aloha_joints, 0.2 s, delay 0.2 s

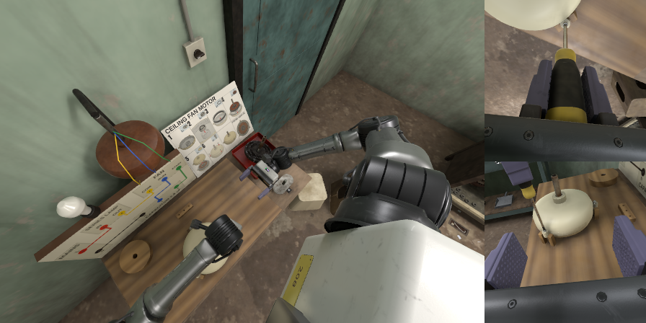R joints -20 60 -28 107 -24 47 -129, 278 -254 1002, 26 96 -9, 96 -26 0, 92. L joints 46 9 -92 118 -133 102 107, 248 -55 1017, 0 0 -100, 3 -100 0, 29. Torso joints 546. Base. Camera 193 -52 1674, 23 -37 -90, -85 -53 0
[0.810, 0.159, -1.606, 2.061, -2.313, 1.773, 1.869, 0.31, -0.343, 1.044, -0.489, 1.861, -0.418, 0.812, -2.248, 0.98, 0.546, 0.000, 0.000, 0.000]

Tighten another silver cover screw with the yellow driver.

[0.858, 0.158, -1.655, 2.058, -2.288, 1.729, 1.698, 0.00, -0.343, 1.044, -0.489, 1.861, -0.418, 0.812, -2.248, 0.98, 0.546, 0.000, 0.000, 0.000]
